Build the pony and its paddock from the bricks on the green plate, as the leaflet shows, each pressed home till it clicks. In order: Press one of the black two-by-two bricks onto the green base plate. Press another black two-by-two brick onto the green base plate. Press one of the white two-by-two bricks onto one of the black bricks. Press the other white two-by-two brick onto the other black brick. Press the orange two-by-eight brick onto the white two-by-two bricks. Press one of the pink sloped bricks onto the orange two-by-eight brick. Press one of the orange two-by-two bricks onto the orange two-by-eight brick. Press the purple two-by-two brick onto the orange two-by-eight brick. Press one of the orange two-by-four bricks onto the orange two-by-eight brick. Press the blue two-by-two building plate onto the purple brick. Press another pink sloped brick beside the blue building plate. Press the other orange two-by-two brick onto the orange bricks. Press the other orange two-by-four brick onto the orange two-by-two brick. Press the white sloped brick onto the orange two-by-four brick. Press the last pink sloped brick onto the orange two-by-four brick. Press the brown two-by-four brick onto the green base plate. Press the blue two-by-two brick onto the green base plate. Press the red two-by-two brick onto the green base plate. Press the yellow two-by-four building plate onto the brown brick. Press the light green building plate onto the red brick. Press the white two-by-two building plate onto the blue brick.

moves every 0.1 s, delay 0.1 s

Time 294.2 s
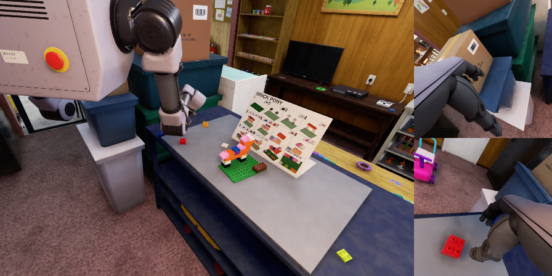C533 R465647492500600500400500505058t515510625i524583625m505583625r489540566l473538559e475591416 L357573502500600500491500400096t515512623i526395624m505394625r484394622l460398603e362588431

R456502522500486500500
R463502519500488500500
R469502516500490500500
R479502511500494500500
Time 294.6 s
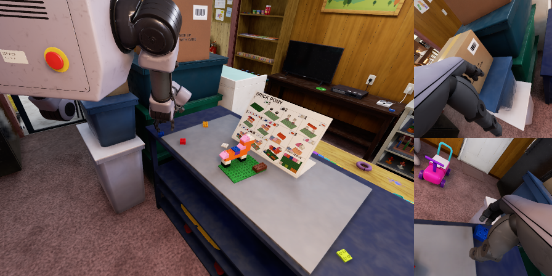C533 R448648501500600500401500485058t515510625i524583625m505583625r489540566l473538559e462583430 L357573502500600500491500400096t515512623i526395624m505394625r484394622l460398603e362588431

R487501506500496500500
R494500503
hold
hold
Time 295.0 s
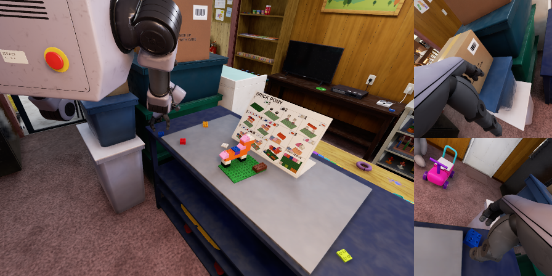C533 R442648503500600500402500480058t515510625i524583625m505583625r489540566l473538559e458578436 L357573502500600500491500400096t515512623i526395624m505394625r484394622l460398603e361588431

hold
R500500500
hold
hold
R501500500
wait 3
R500506500t500503500i500497500m500497500
R500511500t500505500i500495500m500495500
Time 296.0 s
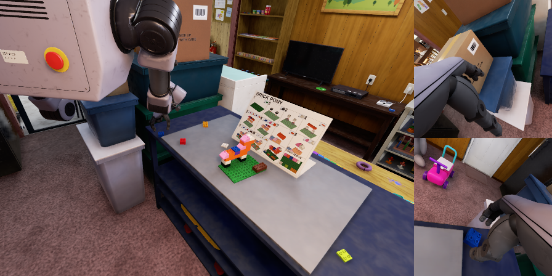C533 R443648503500600500402500480058t515510625i524583625m505583625r489540566l473538559e459578436 L357573502500600500491500400096t515512623i526395624m505394625r484394622l460398603e361588431

R499514500m500495500
R499515500501501500500t500504500i500495500m500495500
R500513499t500504500i500495500m500495500
R500508499t500504500i500495500m500495500
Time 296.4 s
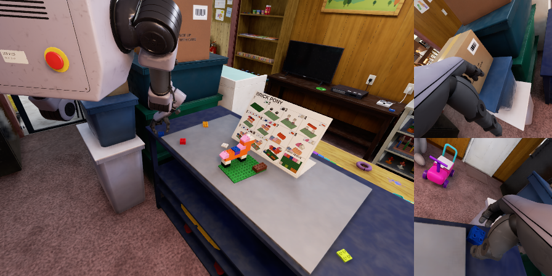C533 R443653503500600500402500481048t515515625i523578625m505577625r489540566l473538559e459577438 L357573502500600500491500400096t515512623i526395624m505394625r484394622l460398603e361588431

R500503501t500504500i500495500m500495500
Rt500504500i500495500m500495500
R500500500t500505500i500495500m500495500
Rt500505500i500495500m500495500
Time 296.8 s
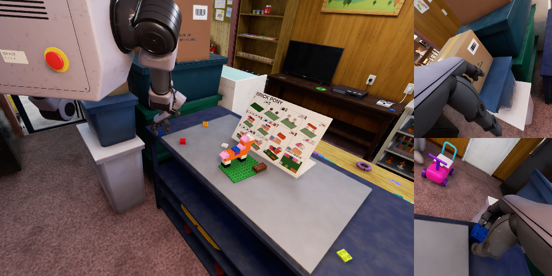C533 R443656503500600501402500481037t515520625i523571625m505571625r489540566l473538559e460576438 L357573502500600500491500400096t515512623i526395624m505394625r484394622l460398603e361588431

Rt500505500i499495500m500495500
Rt500502500i499495500m500495500
Rt500508498i500497499m500497499
Rt502522494i499491497m500492496r500500497l500500498
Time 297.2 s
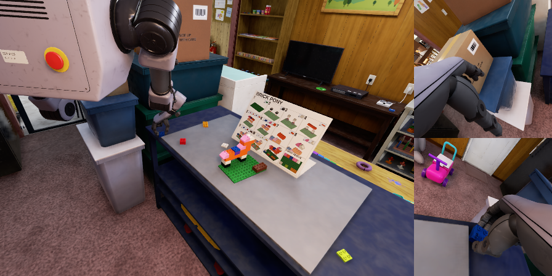C533 R443656503500600501402500481029t515522625i522566626m505566626r489540566l473538559e460577438 L357573502500600500491500400096t515512623i526395624m505394625r484394622l460398603e361588431

Rt503535487i499485494m500486493
Rt504537486i499482494m500483493r500500497l500500497
Rt504536486i498481494m500483493r500500497
Rl500500498
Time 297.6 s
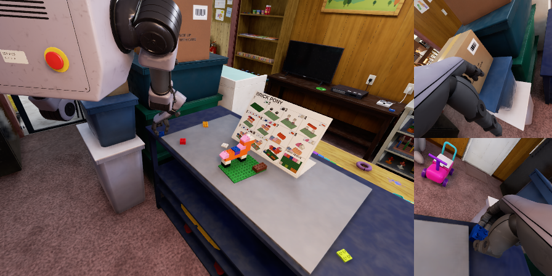C533 R443656503500600501402500481025t514525624i522566625m505566625r489540563l473538557e460577438 L357573502500600500491500400096t515512623i526395624m505394625r484394622l460398603e361588431

R500499500m500482492r500500497l500500498
R501494499r500500497l500500498
R503488497
R511486489500498500500t505536485r500501497l500501498
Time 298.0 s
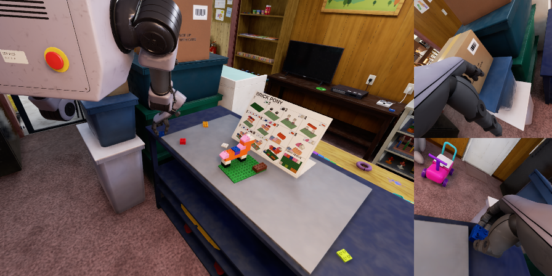C533 R443655503500600501402500481025t514525624i522566625m505566625r489540559l473538554e460577437 L357573502500600500491500400096t515512623i526395624m505394625r484394622l460398603e361588431

R519487479
R528491468499497500500
R531496461499496500500r500501499l500501499
R532499458499496500500
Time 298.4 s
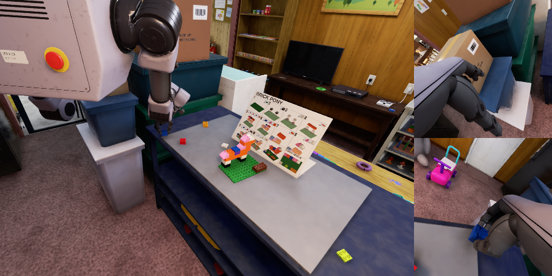C533 R450649495500600501402500479025t514526624i522566626m505566625r488541557l473539552e461584427 L357573502500600500491500400096t515512623i526395624m505394625r484394622l460398603e361588431

R530499456499497500500
R529499455499496500500r500501500l500501499
R528499455499496500500
R528499455500496500500
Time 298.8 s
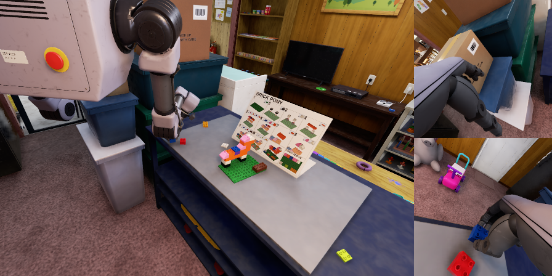C533 R463648477500600500404500473025t514526624i522566626m505566625r488542556l472540552e469593410 L357573502500600500491500400096t515512623i526395624m505394625r484394622l460398603e361588431

R528499454500496500500
R527499454499496500500
R526498455499496500500
R527498456499497500500
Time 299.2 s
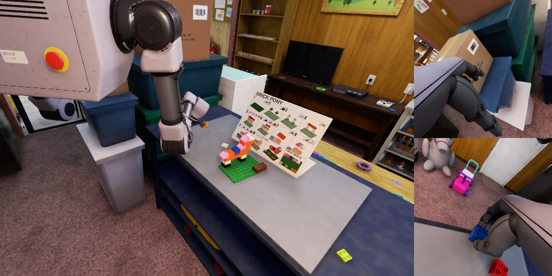C533 R475648458500600501405500468025t514526624i522566626m505566625r488543556l472540551e480596392 L357573502500600500491500400096t515512623i526395624m505394625r484394622l460398603e361588431

R529499454499497500500t506536485
R530499456500496500500
R531499458500496500500
R534498459499496500500
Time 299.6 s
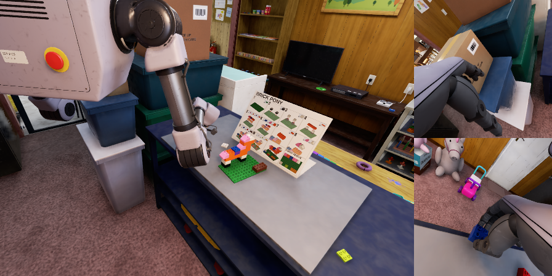C533 R488647440501600500407501463025t515526624i522566626m505566625r488543556l472540551e496593374 L357573502500600500491500400096t515512623i526395624m505394625r484394622l460398603e361588431

R536498462499496501500
R540498465500496501500
R542498469500497500500
R545498474500497500500
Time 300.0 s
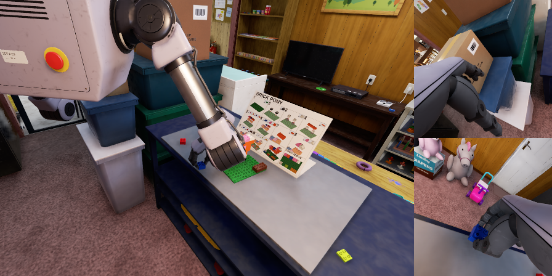C533 R503646424500600500410500457025t515526624i522566626m505566625r488543556l472540551e519578360 L357573502500600500491500400096t515512623i526395624m505394625r484394622l460398603e361588431

R548499479500496500500
R550498484500496500500
R549499489500497500500
R544500493500497500500
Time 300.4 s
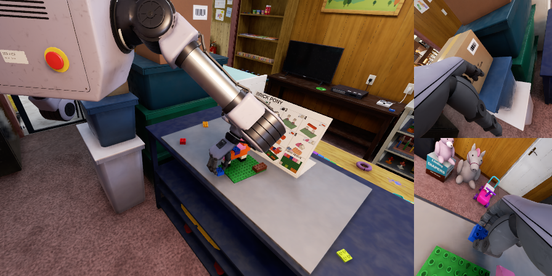C533 R523645415500600500412500453025t515526624i522566626m505566625r488543556l472540551e538560359 L357573502500600500491500400096t515512623i526395624m505394625r484394622l460398603e361588431

R534502497500497500500
R520506499
R511509500
R503506500
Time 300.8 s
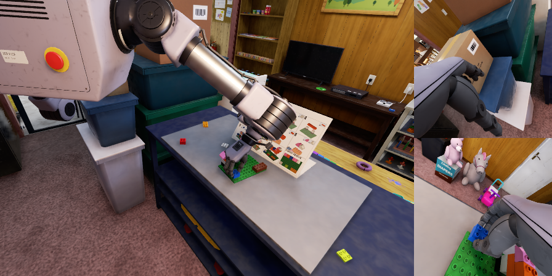C533 R538646413500600500414500450025t515526624i522566626m505566625r488543556l472540551e542556363 L357573502500600500491500400096t515512623i526395624m505394625r484394622l460398603e361588431

hold
R500500500
hold
hold
R500503500499498500500
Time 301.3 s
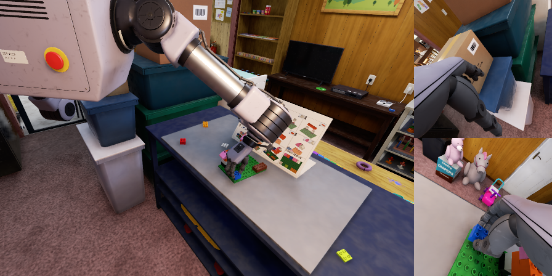C533 R539648413500600500414500450025t515526624i522566626m505566625r488543556l472540551e540558363 L357573502500600500491500400096t515512623i526395624m505394625r484394622l460398603e361588431

R500506500499497500500
R499507501499498501500
R500505500
R500502501
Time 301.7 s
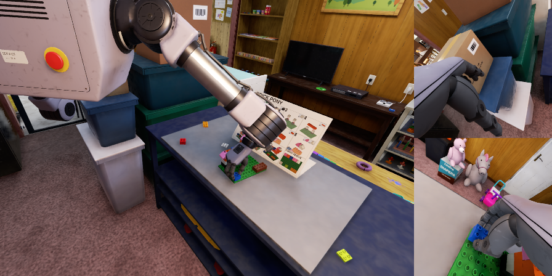C533 R539650413500600499415499447025t515526624i522566626m505566625r488543556l472540551e538562364 L357573502500600500491500400096t515512623i526395624m505394625r484394622l460398603e361588431

R500501501
R499501500
R498501499
R499501498
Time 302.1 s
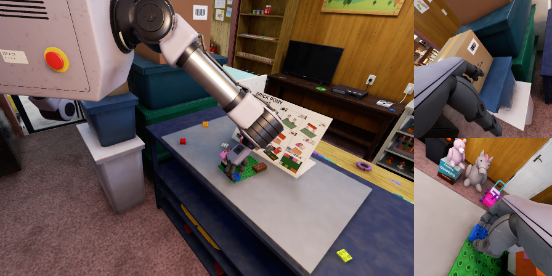C533 R539650413499600499415499447025t515526624i522566626m505566625r488543556l472540551e537563364 L357573502500600500491500400096t515512623i526395624m505394625r484394622l460398603e361588431

R500501498
R501501499
R501501500
R500501500
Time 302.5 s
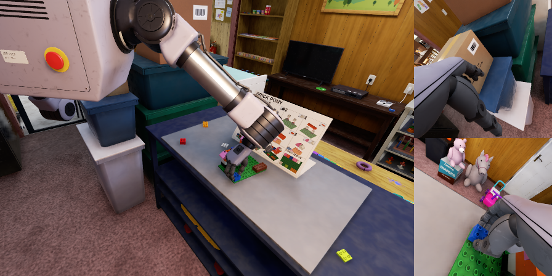C533 R539650413499600499415499447025t515526624i522566626m505566625r488543556l472540551e537563364 L357573502500600500491500400096t515512623i526395624m505394625r484394622l460398603e361588431

R499502500
R499503499
R499505498
R499507498
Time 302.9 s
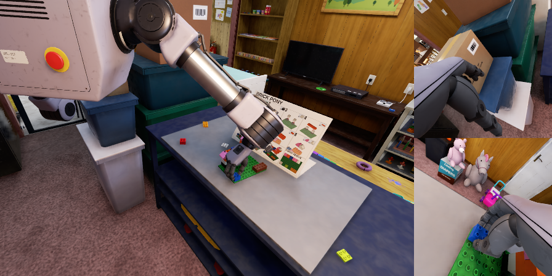C533 R539651413499600499415499447025t515526624i522566626m505566625r488543556l472540551e537563364 L357573502500600500491500400096t515512623i526395624m505394625r484394622l460398603e361588431

R499509498
hold
hold
R499504499t503528490i499486495m500487495
R500501500t501510498i500495499m500495499
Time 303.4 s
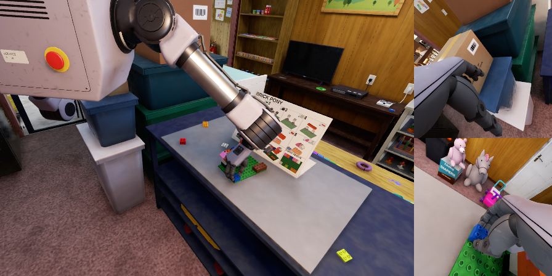C533 R539651413499600499415499447025t515526624i522566625m505566625r488543556l472540551e536564364 L357573502500600500491500400096t515512623i526395624m505394625r484394622l460398603e361588431

R500501500t500499500i500501500m500501500
R500501500
Ri500501500
R500499500t500500499m500501500
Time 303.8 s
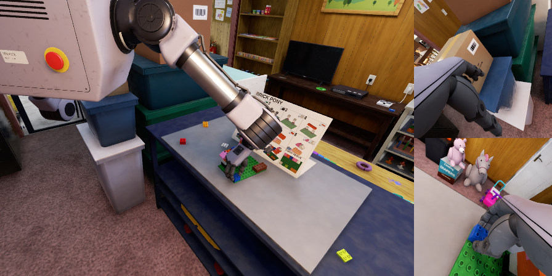C533 R539651413499600499415499447029t515523624i522568626m505567625r488543556l472540551e536564364 L357573502500600500491500400096t515512623i526395624m505394625r484394622l460398603e361589431

R500493501t500498500i500503500m500503500
R500486501t500495500i501506500m500507500r500499503l500499502
R499476502t500492500i501508500m500509500r500499505l500499504
R496468505500501500500t500491500i501509500m500510500r500499505l500499504
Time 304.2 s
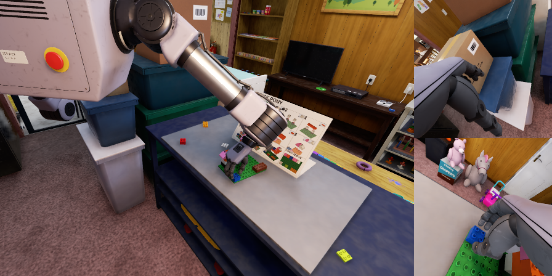C533 R539647413500600499415499447038t515520624i523572626m505572625r488542558l472540552e539561364 L357573502500600500491500400096t515512623i526395624m505394625r484394622l460398603e361588431

R490462513500502500500t500492500i501509500m500510500r500499505l500499505
R482461520500504500500m500506500r500499504l500499504
R474469528500506500500r500499504l500499503
R469478534500508501500l500499502
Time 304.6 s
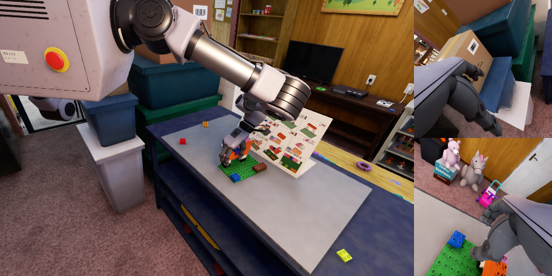C533 R533632420501600499413500451057t515511624i524582626m505583625r489541564l473538558e549544366 L357573502500600500491500400096t515512623i526395624m505394625r484394622l460398603e361588431

R466490539500508501500
R465499540500508500500
R464506540501509500500
R465509540501509500500
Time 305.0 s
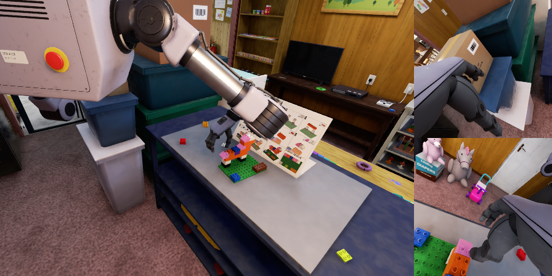C533 R519628435500600499408499461058t515510624i524583626m505583625r489541566l473537559e541559370 L357573502500600500491500400096t515512623i526395624m505394625r484394622l460398603e362588431

R466512540500508500500
R466514539500508500500
R467514538500508500500
R466514539501508499500
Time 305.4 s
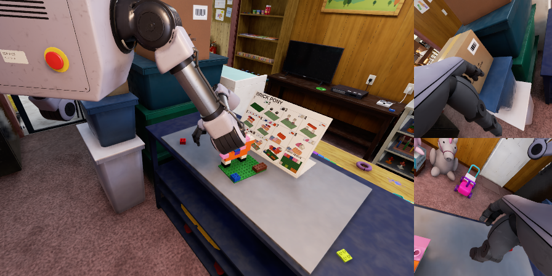C533 R504634452499600499404499473058t515510624i524583626m505583625r489541566l473537559e520582381 L357573502500600500491500400096t515512623i526395624m505394625r484394622l460398603e362588431

R467514538501508499500
R466515539501508499500
R466514539500508499500
R467513538500508500500
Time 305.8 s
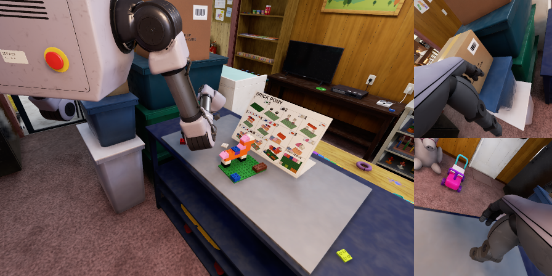C533 R489640468500600499401500485058t515510624i524583626m505583625r489541566l473537559e498592396 L357573502500600500491500400096t515512623i526395624m505394625r484394622l460398603e362588431

R472512532501506500500
R478510525501505499500
R484506518501504499500
R489504512501503500500
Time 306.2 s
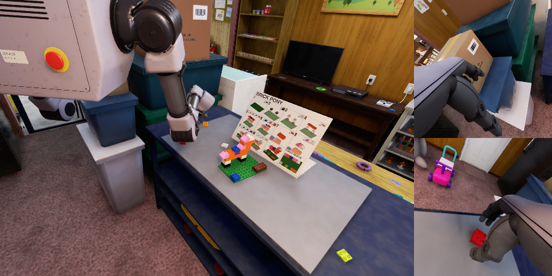C533 R478644480500600499400500493058t515510624i524583626m505583625r489541566l473537559e484592408 L357573502500600500491500400096t515512623i526395624m505394625r484394622l460398603e362588431

R495502505
hold
hold
hold
hold
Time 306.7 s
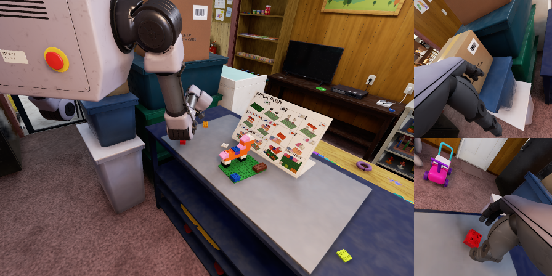C533 R476645482500600500400500495058t515510624i524583626m505583625r489541566l473537559e481592410 L357573502500600500491500400096t515512623i526395624m505394625r484394622l460398603e361588431

R500505501t500503500i500499500m500498500
R501511501t500506500i500495500m500495500
R500514501
R500515500500501500500t500505500i500495500m500495500
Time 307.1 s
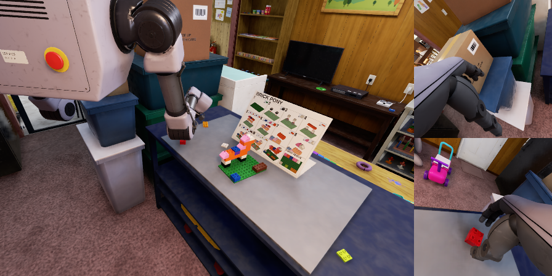C533 R476648483500600500400500495051t515514624i523580626m505580625r489541566l473537559e481592411 L357573502500600500491500400096t515512623i526395624m505394625r484394622l460398603e361588431

R500512500t500504500i500495500m500495500
R500508500t500504500i499494500m500495500
R500504500t500503500i499494500m500495500
Rt500504500i499494500m500495500
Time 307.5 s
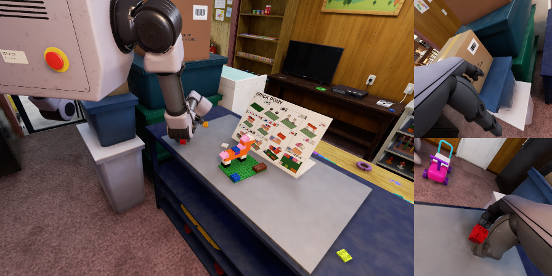C533 R476653483500600500400500496039t515519624i523573626m505574625r489541566l473537559e481592411 L357573502500600500491500400096t515512623i526395624m505394625r484394622l460398603e361588431

Ri499494499m500495500
Rt500504500i499494499m500495500
Rt500504500i499495500m500495500
Rt500499500i500501500m500495500
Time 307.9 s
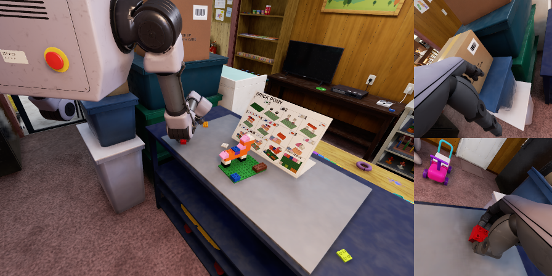C533 R476653483500600500400500496030t515522624i522566625m505568625r489541566l473537559e481592411 L357573502500600500491500400096t515512623i526395624m505394625r484394622l460398603e361588431

Rt501506499i500498499m500498499
Rt502521495i499491497m500492497r500500498l500501498
Rt503534489i499485496m500487494r500500497l500500497
Rt503535486i499483494m500484492r500500497
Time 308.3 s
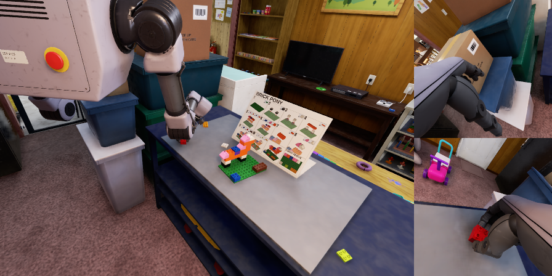C533 R476653483500600500400500496027t515524624i522566625m505566625r489541565l473538558e481592411 L357573502500600500491500400096t515512623i526395624m505394625r484394622l460398603e361588431

Rt503535486i498480493m500482492r500500497l500500498
Rr500500497l500500498
R501499500r500500497l500500498
R502494499t505535486r500501497l500500498
